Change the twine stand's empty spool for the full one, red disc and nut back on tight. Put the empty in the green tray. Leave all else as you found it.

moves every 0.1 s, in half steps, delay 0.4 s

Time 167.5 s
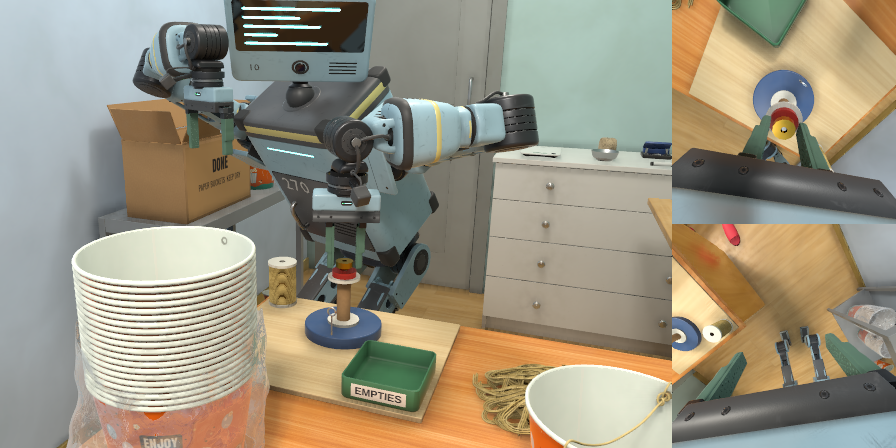C516 R441549563501600501428500569110e397511625 L511587492500600500400500509037e583528519

hold
hold
hold
hold
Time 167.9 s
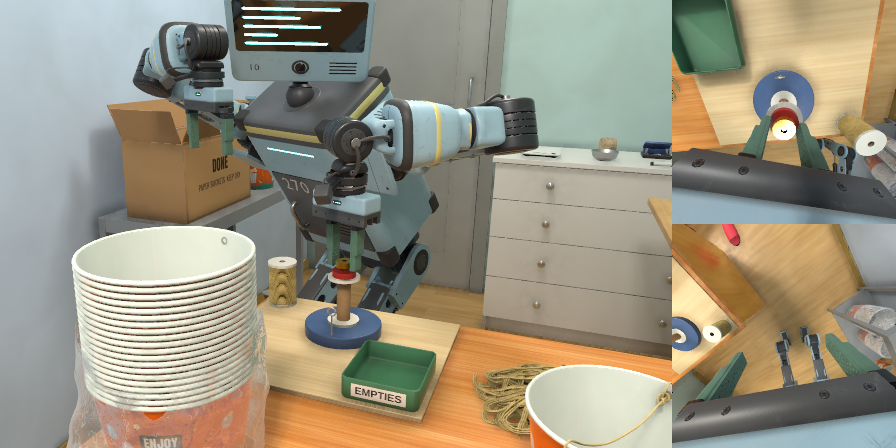C516 R441549563501600501428500569110e397511625 L511587492500600500425500566036e583529519

L500500500500450500500
L500500500500400500500
L500500500500382500500
L500500500500380500500
L500500500502380500500
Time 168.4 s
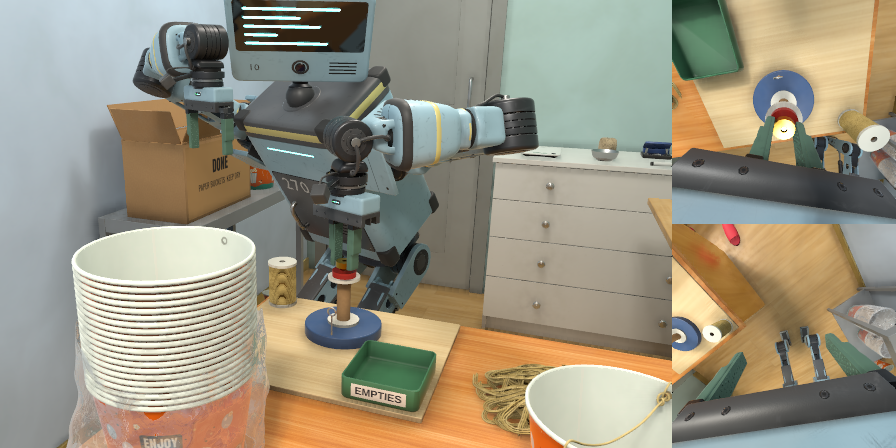C516 R441549564501600501428500569110e397511625 L511587492500600500424500565027e583529519

L500500500502380500500
L500500500500380500500
L500500500500380500500
L500500500502380502500
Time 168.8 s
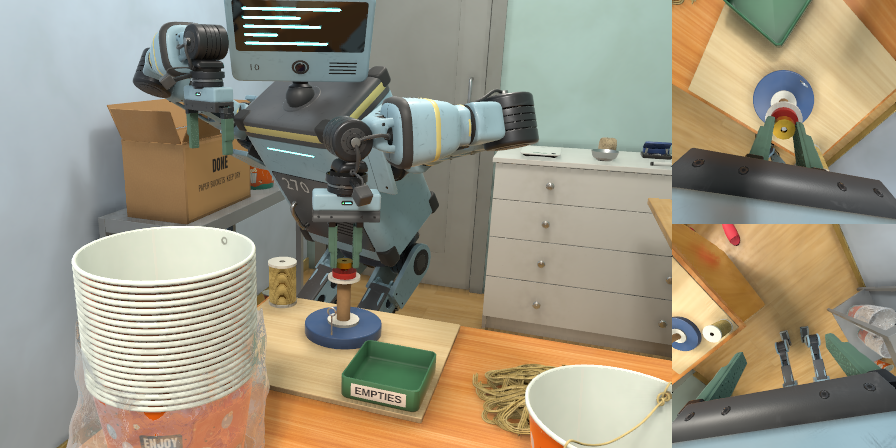C516 R441549563501600501428500569110e397511625 L511587492500600500401500483027e583527519

L500500500500380502500
L500500500500380500500e498492502
L500500500502380500500
L500500500500380502500
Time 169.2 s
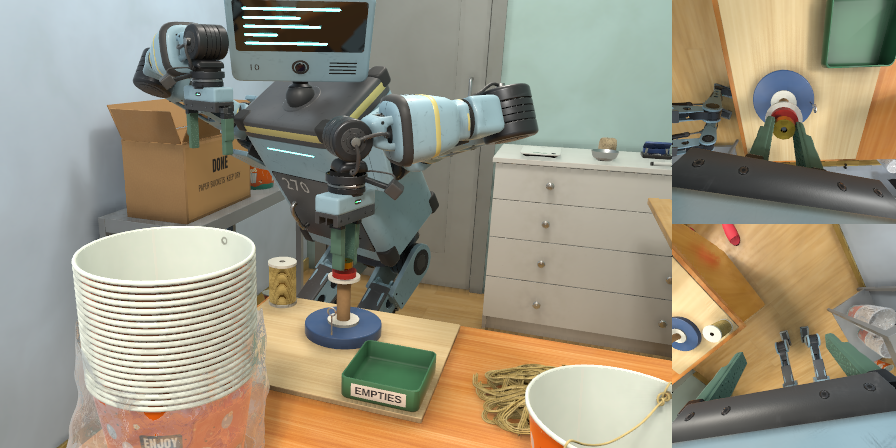C516 R441549563501600501428500569110e397511625 L511587492500600500452500412027e582523520

L500500500500380500500
L500500498502380500500
L500500498502380502500
L500500498500380502500
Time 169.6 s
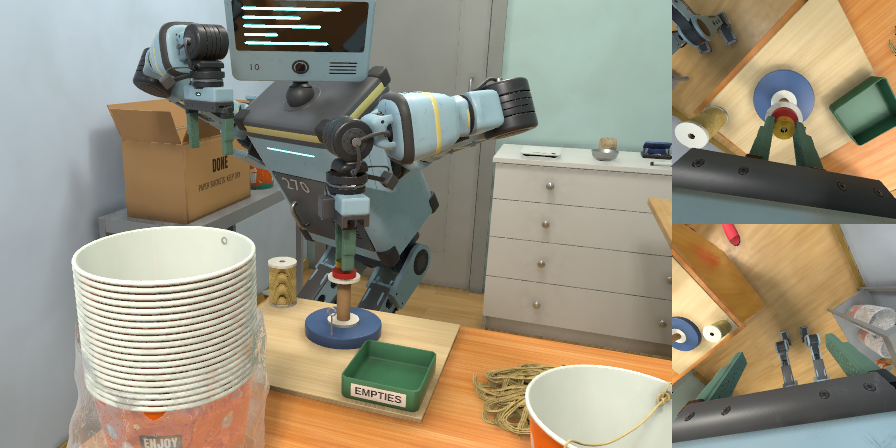C516 R441549564501600501428500569110e397511625 L511587492500600500538500408027e582521521

L500500498500380500500e485464513
L500500498502380502500
L500500498500380502500
L500500498500380500500
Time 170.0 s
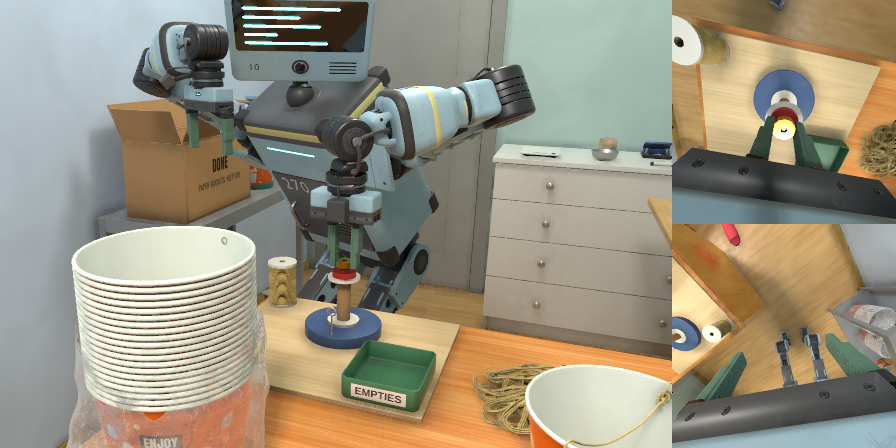C516 R441549564501600501428500569110e397511625 L511587492500600500596500472027e580516522

L500500498500380500500
L500500498500380500500e473456518
L500500498500386500500
L500500498500416500500
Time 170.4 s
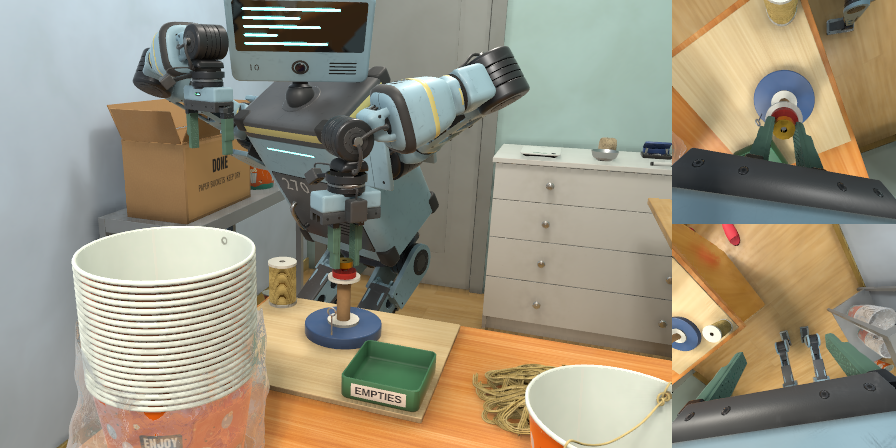C516 R441549564501600501428500569110e397512625 L511587492500600500582500557027e577509525

L500500498500452502510
L500500498500478500500
L500500500
L500500502500500500500
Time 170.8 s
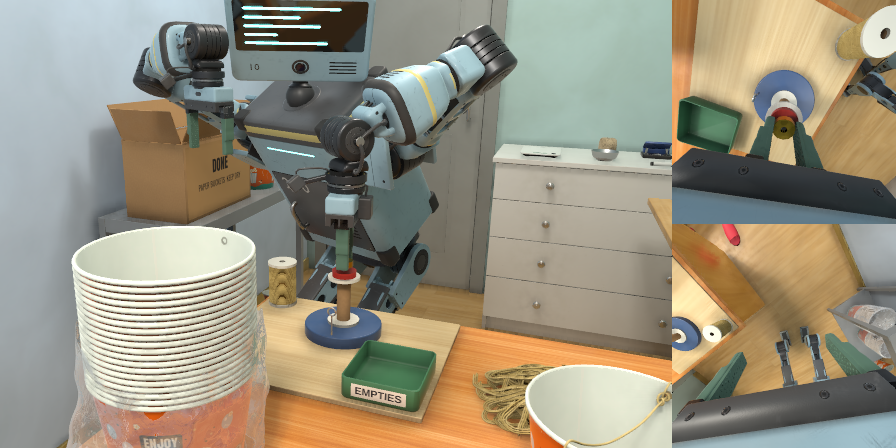C516 R441549564501600501428500569110e397511625 L511587492500600500511500599027e571500528

hold
hold
hold
L500502500500550500500
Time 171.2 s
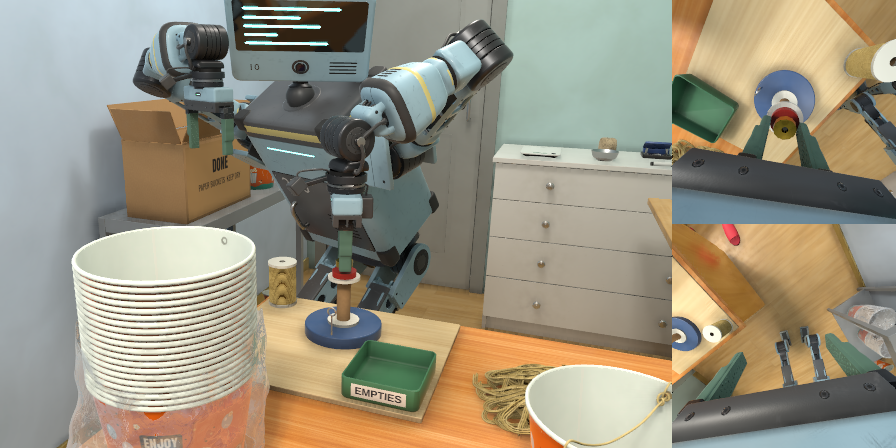C516 R441549563501600501428500569110e397511625 L511587492500600500496500600037e569498530

L500500500500600500500
L500500500500618500500
L500500500498620500500e523536485
L500500500498620500500
L500500500500620500500
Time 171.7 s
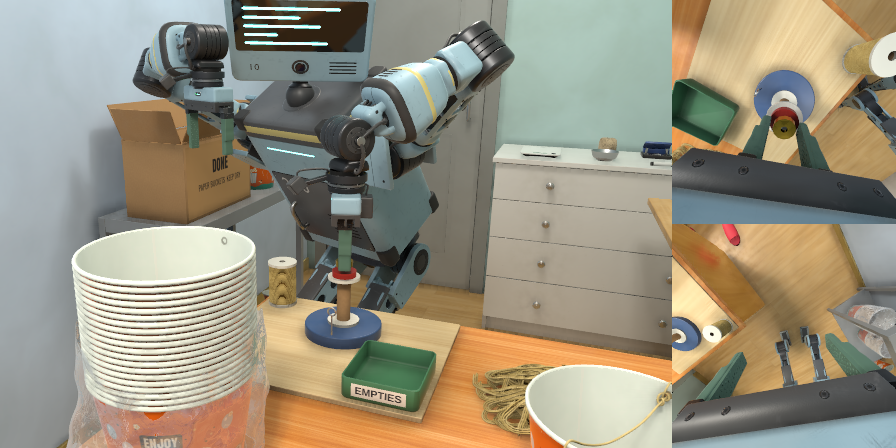C516 R441549564501600501428500569110e397511625 L511587492500600500510500599037e571500529

L500500498500620498500
L500500500498620498500
L500500502500618500500
L500500500500618500500
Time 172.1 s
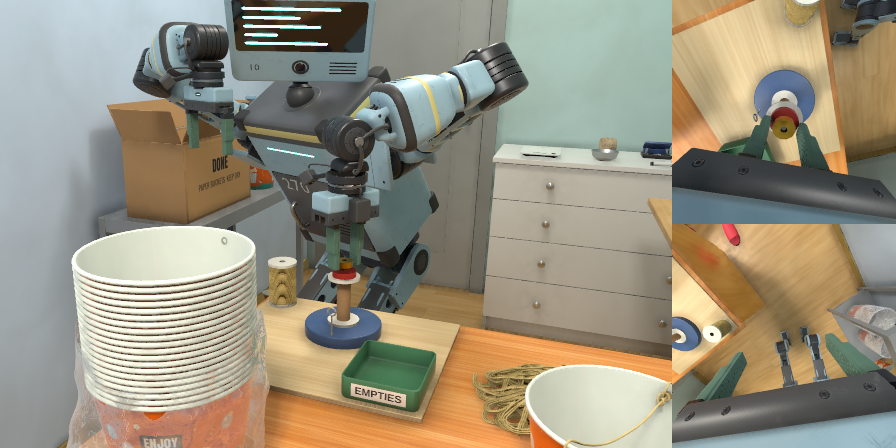C516 R441549563501600501428500569110e397511625 L511587492500600500584500554037e577508525

L500502498500620500500
L500502500498620500500
L500500500498620500500
L500500500498620498500
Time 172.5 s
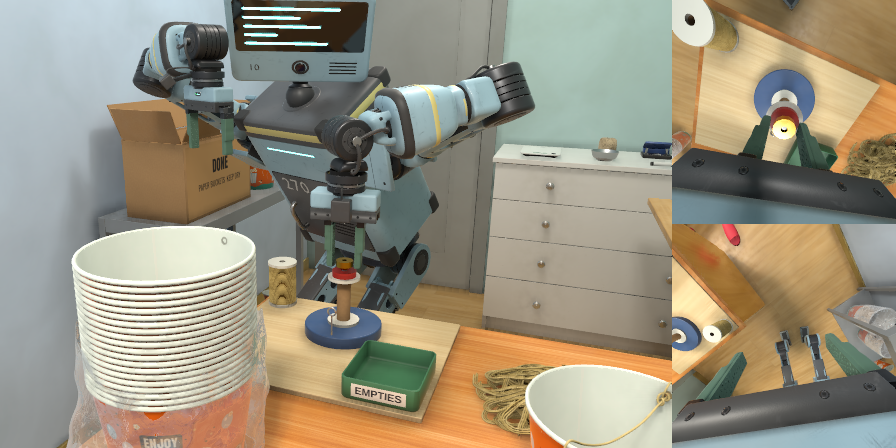C516 R441549563501600501428500569110e397511625 L511587492500600500595500468037e580516522

L500500500500620498500
L500500500500620500500
L500500500500620500500
L500500502498620500500
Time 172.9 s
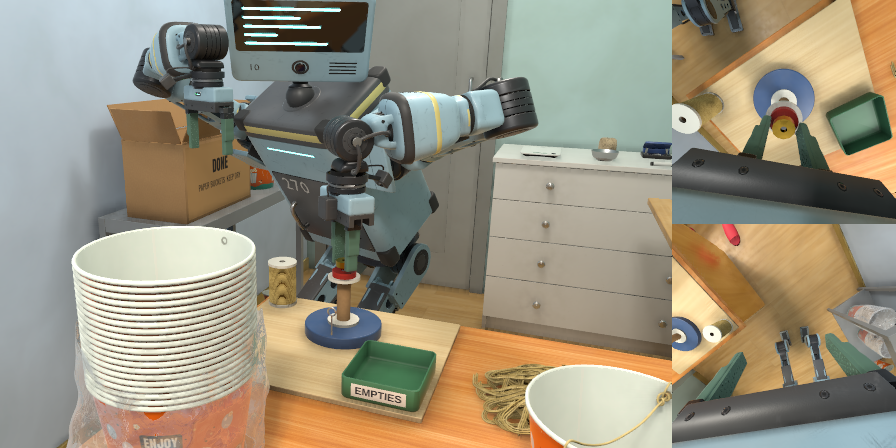C516 R441549563501600501428500569110e397511625 L511587492500600500535500406037e582522521

L500500500498620500500
L500500500500620500500
L500500500500620500500
L500500500498620500500
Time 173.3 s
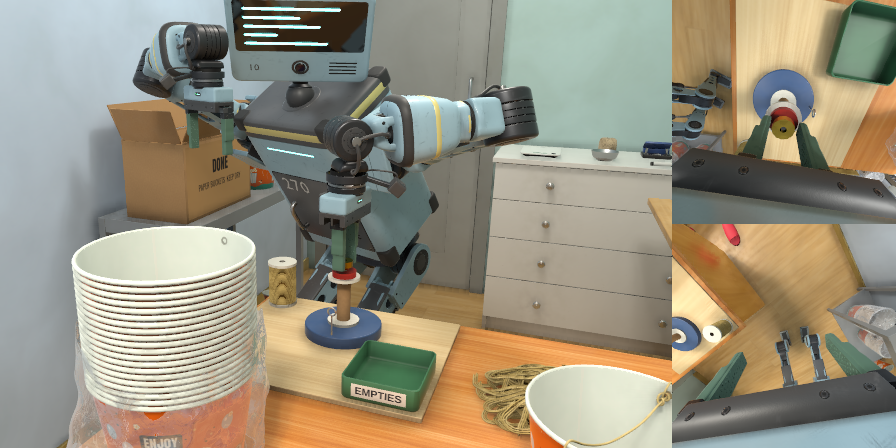C516 R441549563501600501428500569110e397511625 L511587492500600500448500414037e583525520

L500500500498620500500
L500500500500614500500
L500500500500582500500
L500500500500548500463
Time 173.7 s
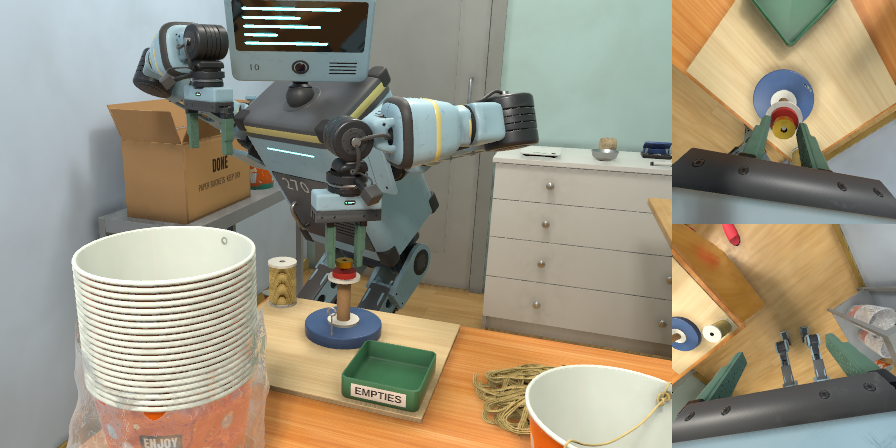C516 R441549563501600501428500569110e397511625 L511587492500600500401500487037e583527519

L500500500500522500500
hold
hold
hold
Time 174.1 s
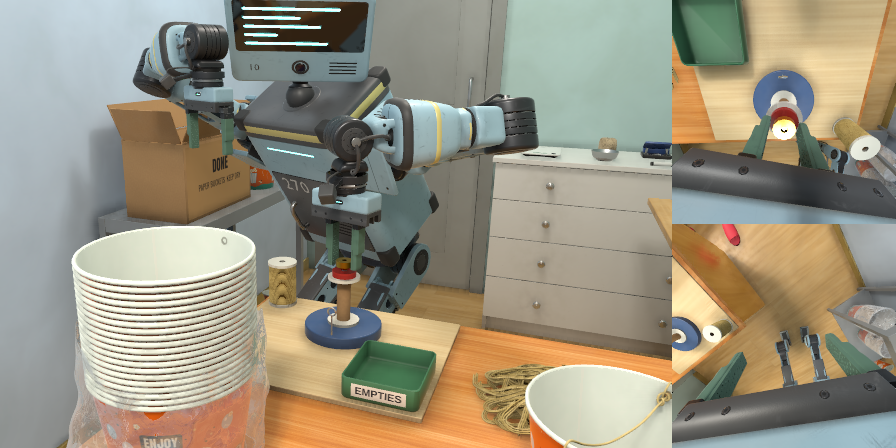C516 R441549563501600501428500569110e397511625 L511587492500600500421500561037e583529519

hold
L500500500500450500500
L500500500500400500500
L500500500500382500500
L500500500500380500500
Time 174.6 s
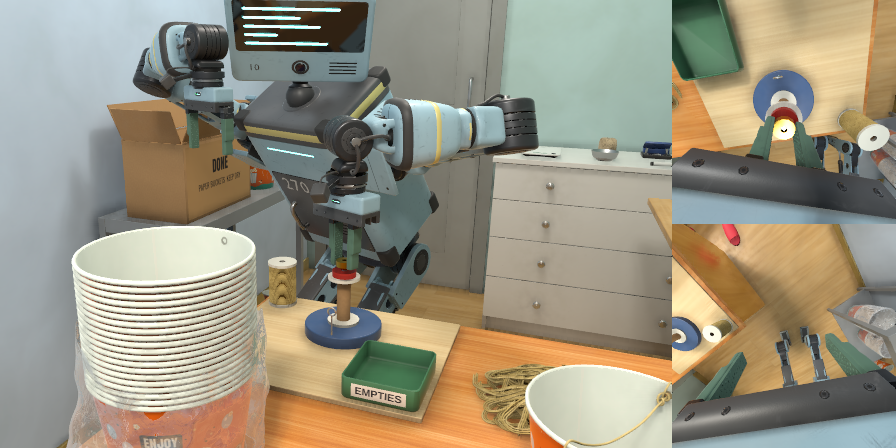C516 R441549563501600501428500569110e397511625 L511587492500600500427500568027e583529519

L500500500500380500500
L500500500502380500500
L500500500502380500500
L500500500500380500500e500494502
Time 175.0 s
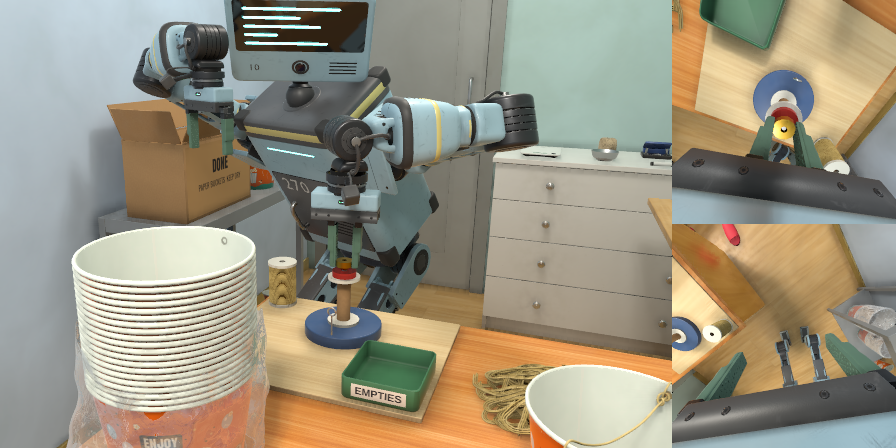C516 R441549563501600501428500569110e397511625 L511587492500600500400500506027e583527519

L500500500500380502500
L500500500502378502500
L500500500502380502500
L500500500502380500500
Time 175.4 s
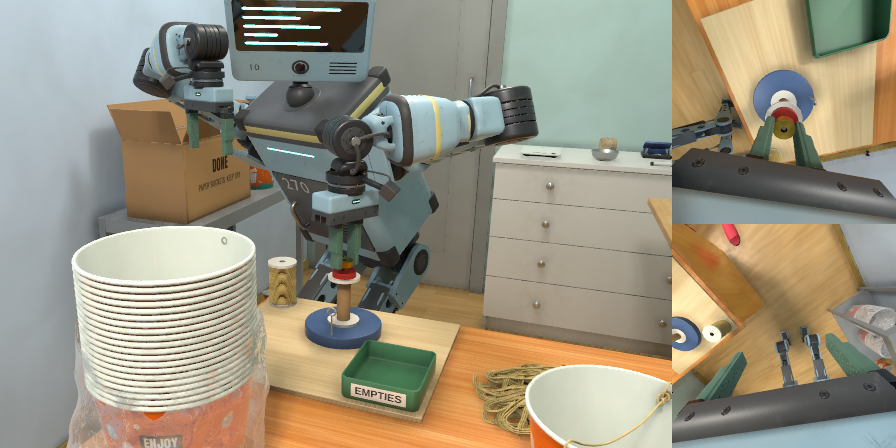C516 R441549564501600501428500569110e397511625 L511587492500600500433500426027e582524520

L500500500502380500500
L500500500500380502500
L500500500502380500500
L500500500502380502500
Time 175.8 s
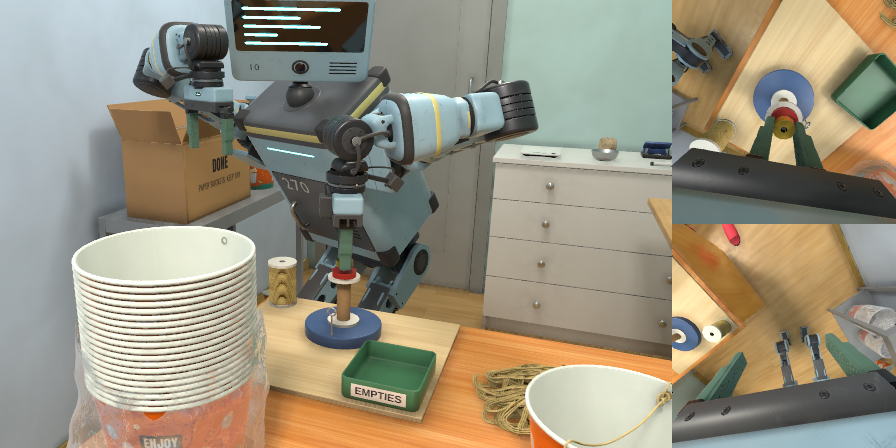C516 R441549564501600501428500569110e397511625 L511587492500600500516500401027e582522521

L500500500500380502500
L500500500500380502500
L500500498502380502500
L500500498502380502500
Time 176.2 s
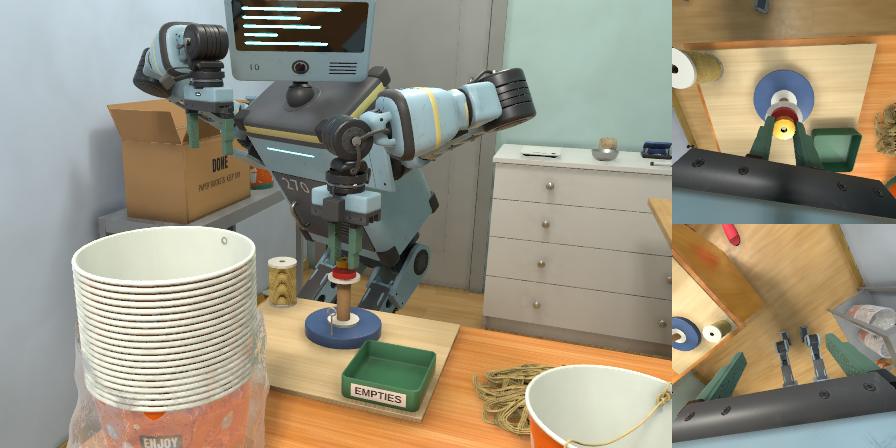C516 R441549564501600501428500569110e397511625 L511587492500600500587500452027e581518522

L500500498500380502500e481462515
L500500500500380500500
L500500500500380500500
L500500500500386500500
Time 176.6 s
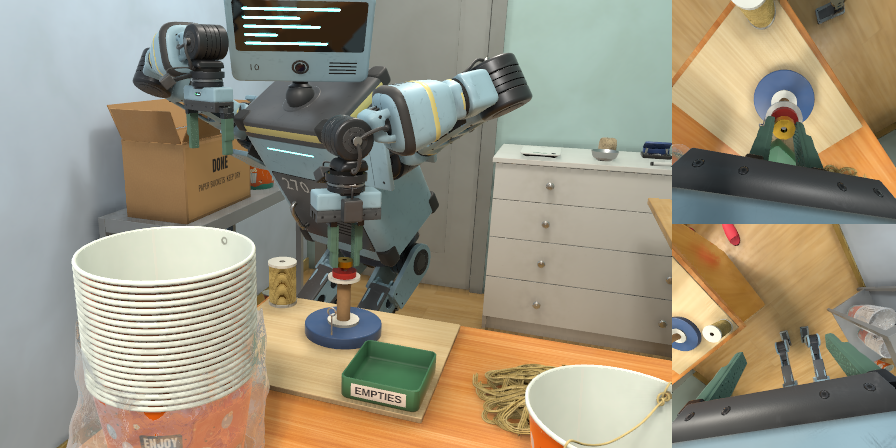C516 R441549564501600501428500569110e397511625 L511587492500600500592500538027e578512524

L500500498500416500500
L500500498500452500510
L500500498500480502500
L500500500500494500500
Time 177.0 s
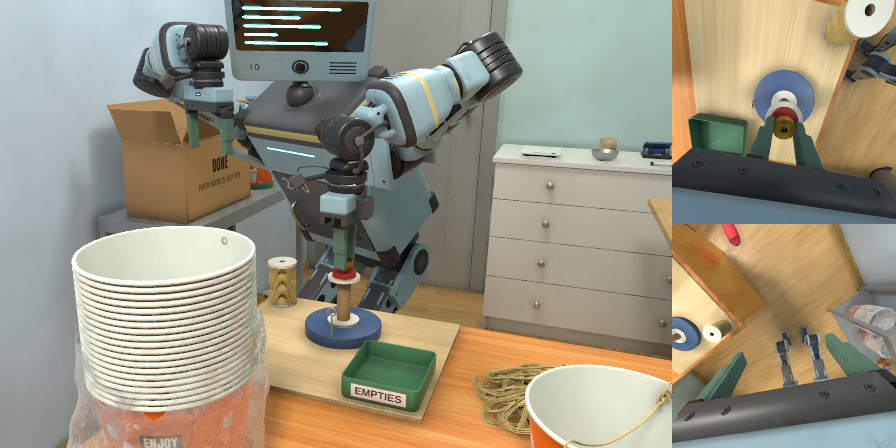C516 R441549563501600501428500569110e397511625 L511586492500600500528500596027e574503527

hold
hold
hold
hold
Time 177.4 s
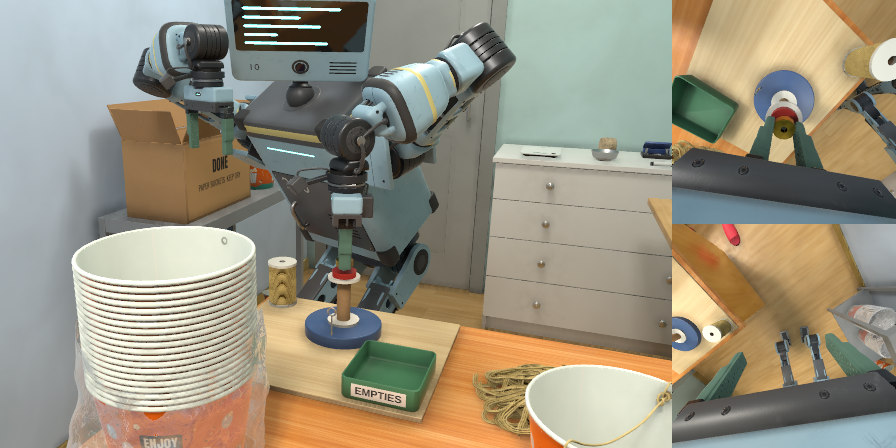C516 R441549564501600501428500569110e397511625 L511586492500600500496500600027e571499529

hold
hold
hold
L500500500500546500500
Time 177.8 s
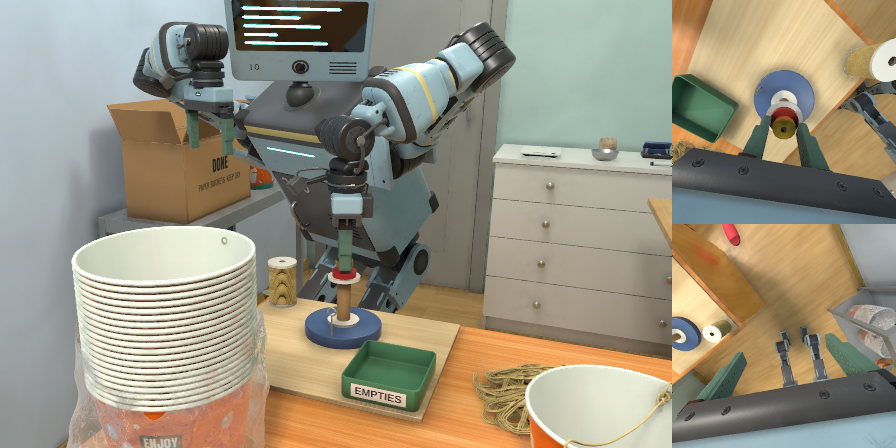C516 R441549563501600501428500569110e397511625 L511586492500600500496500600037e570499529

L500500500500592500500e525530487
L500502498500610500500
L500500500500612500500
L500500500500612500500
L500500500500612500500
L500500500498612500500
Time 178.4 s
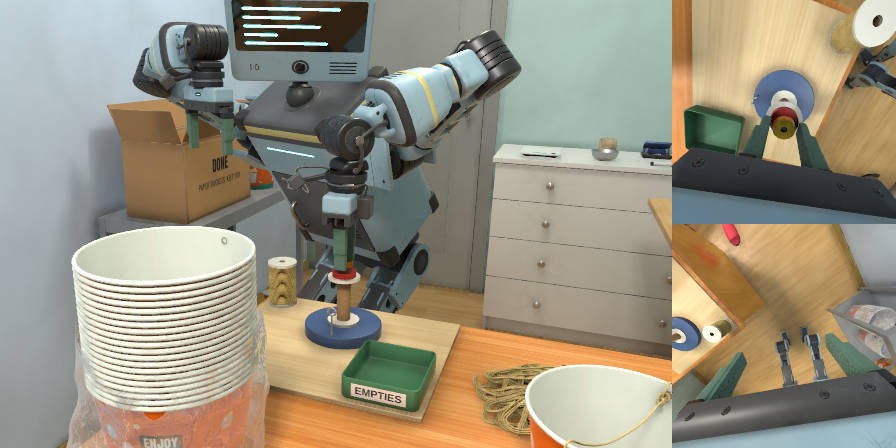C516 R441549563501600501428500569110e397511625 L511586492500600500539500592037e573503528

L500500500498610500500
L500500500500610500500
L500500500500612500500
L500500500500612500500
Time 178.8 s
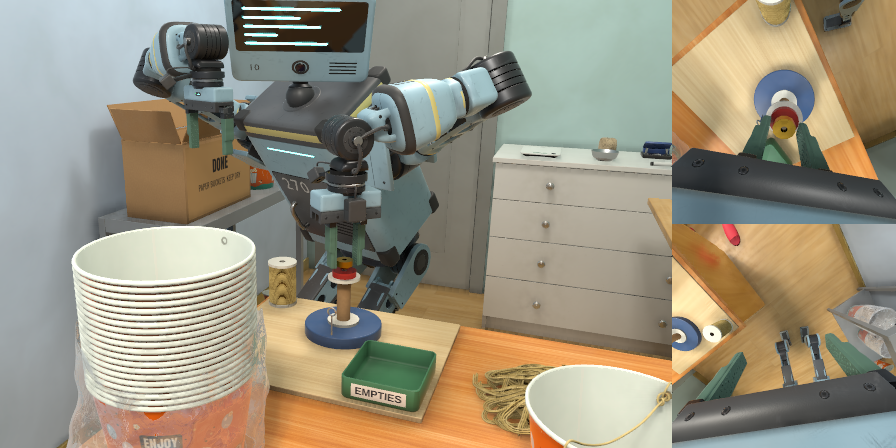C516 R441549563501600501428500569110e397511625 L511586492500600500595500532037e578511524

L500502500500612498500
L500500500498612498500
L500500500498612500500
L500500500500610500500
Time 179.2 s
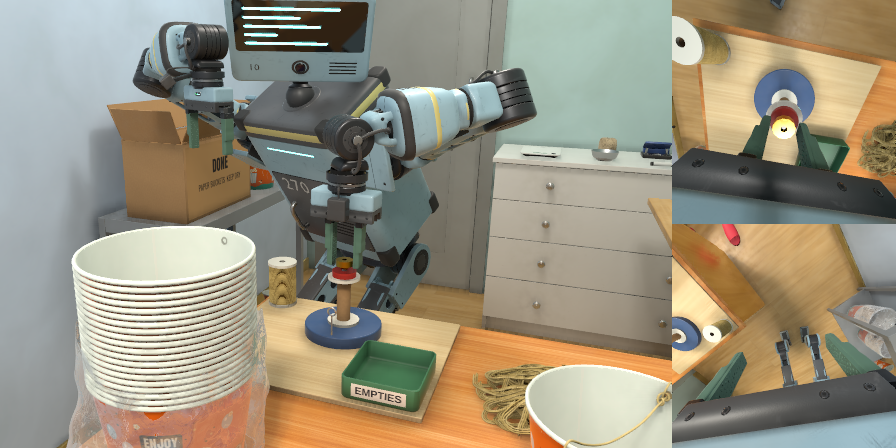C516 R441549563501600501428500569110e397511625 L511586492500600500588500452037e581518522

L500500500500610500500
L500500500500612500500
L500500500500612500500
L500500500498612500500
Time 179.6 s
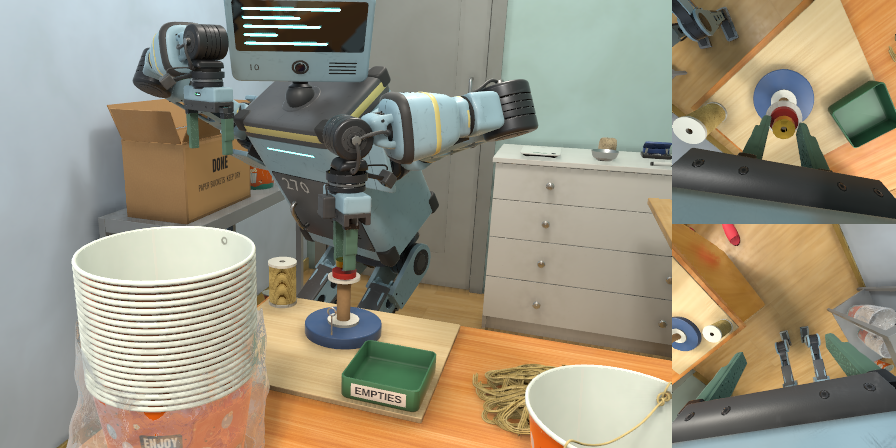C516 R441549563501600501428500569110e397511625 L511586492500600500523500403037e582522521

L500500500498612500500
L500500500500612500500
L500500500500606500500
L500502500498578500500
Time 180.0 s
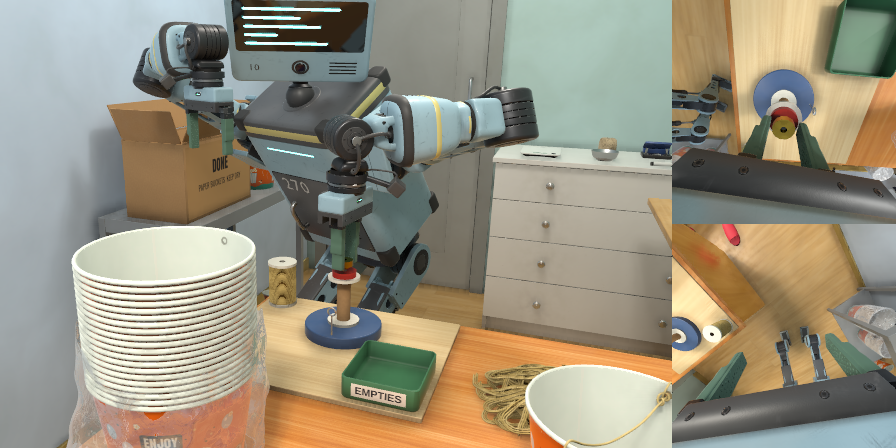C516 R441549563501600501428500569110e397511625 L511586492500600500443500418037e583525520

L500500500498546500463
L500500500500520500500
L500500500500506500500
L500500500
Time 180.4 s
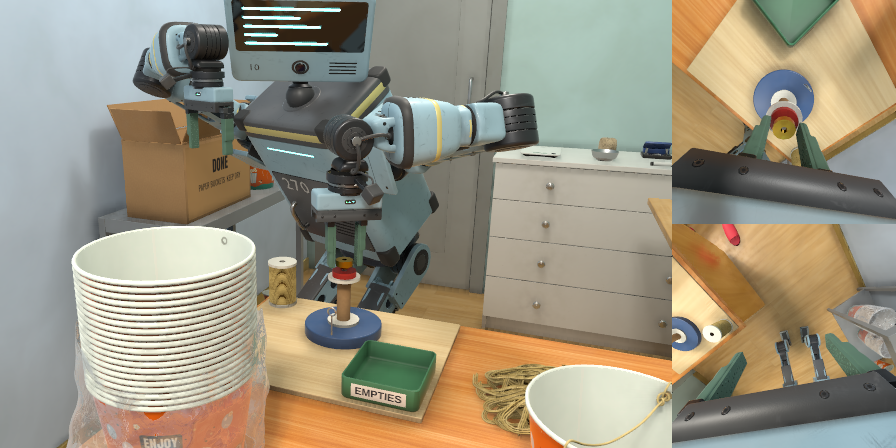C516 R441549563501600501428500569110e397511625 L511586492500600500402500482037e583527519

hold
hold
L500500500500452500500
L500500500502404500500
L500500500502386500500
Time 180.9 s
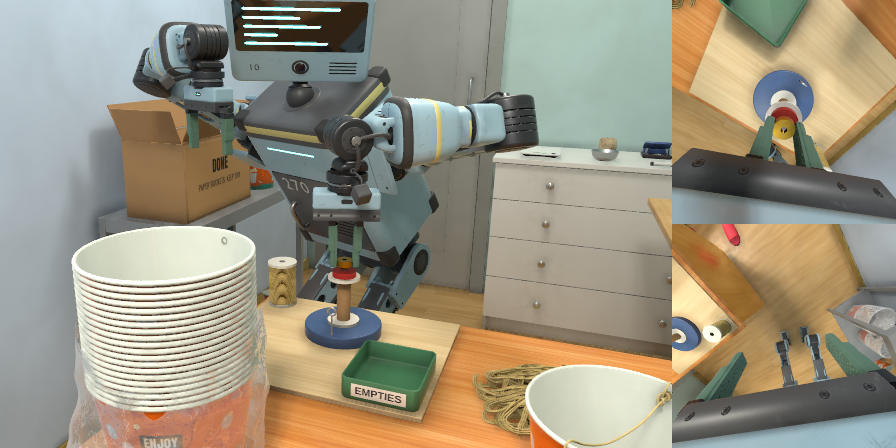C516 R441549563501600501428500569110e397511625 L511586492500600500400500497027e583528519

L500498500502386500500
L500498500502386500500
L500498500500386500500
L500498500500386500500
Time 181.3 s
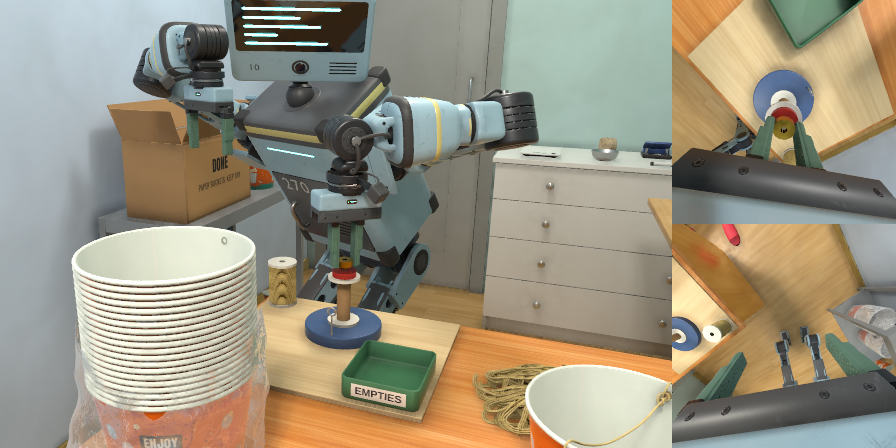C516 R441549563501600501428500569110e397511625 L511586492500600500412500453027e583527519

L498498500502386502500
L498498500502384502500
L498498500502384500500
L500498500502386500500
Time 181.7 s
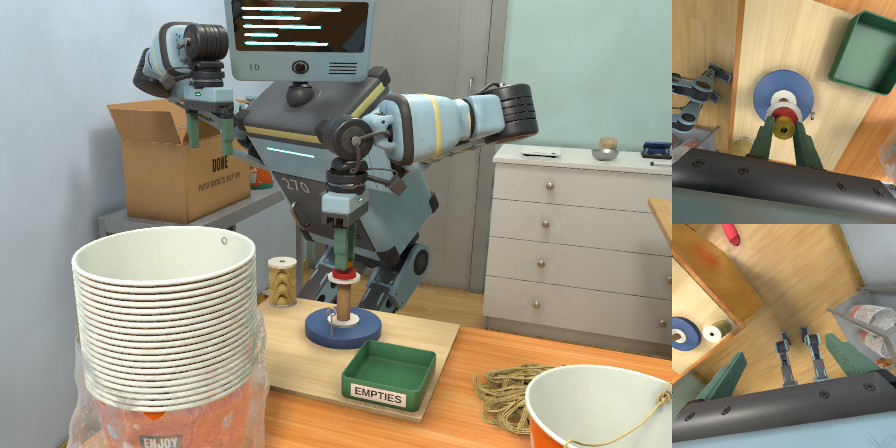C516 R441549563501600501428500569110e397511625 L511586492500600500477500403027e582523520

L500498500500386502500
L500496498500386502500
L498496498500384502500
L498496498500384502500
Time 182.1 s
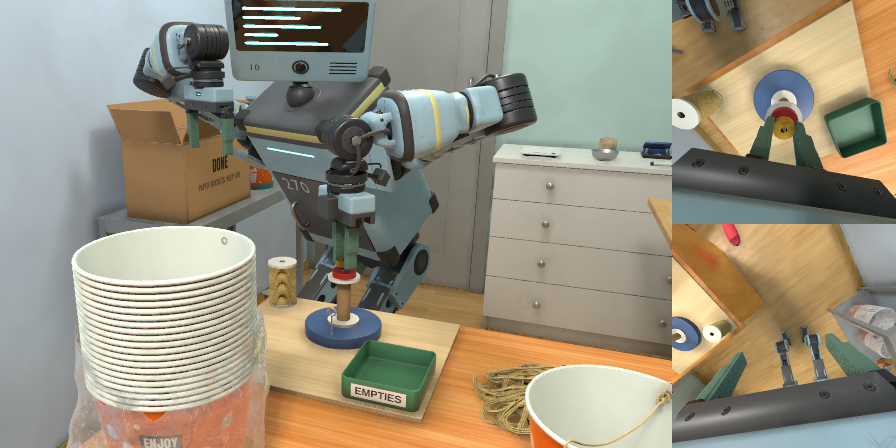C516 R441549563501600501428500569110e397511625 L511586492501600500559500419027e581519521

L500496498500386502500
L500496498500386502500
L500496498500386502500
L500496498500386502500
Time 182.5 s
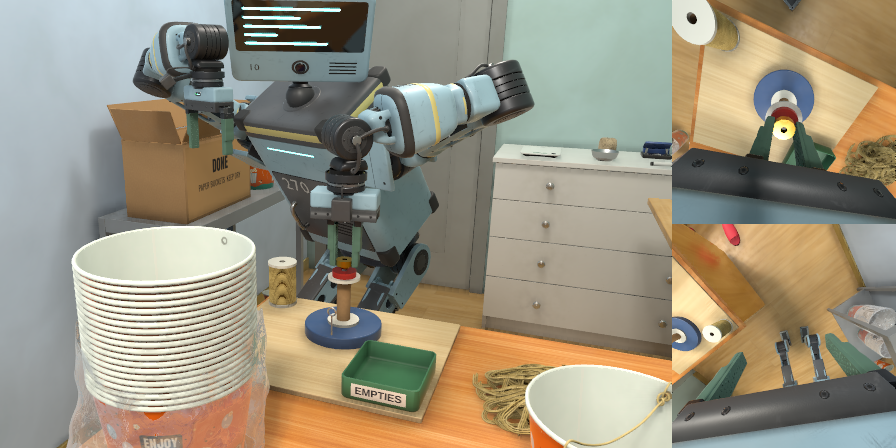C516 R441549564501600501428500569110e397511625 L511586492501600500600499492027e579514523

L500496498500384502500
L500496500500384500500
L500498500500394500500
L500500500500434500500
